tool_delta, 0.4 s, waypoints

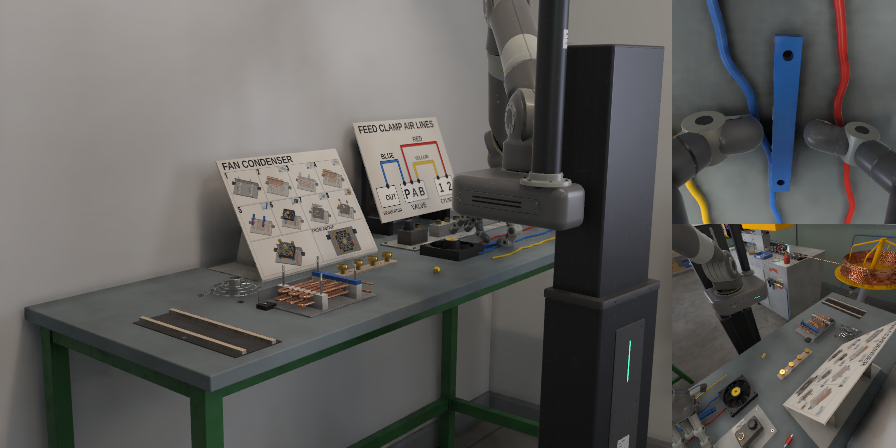R 430 458 2158, -4 100 5, -61 -7 79, 27, tips 0 -26 158, 30 125 157, 0 24 160, -30 124 157. Base. Camera 466, 0 18 98, 100 0 0

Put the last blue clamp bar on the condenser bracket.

R500500500500500500489t500505500i500500500m500494500r500500500 B500500500
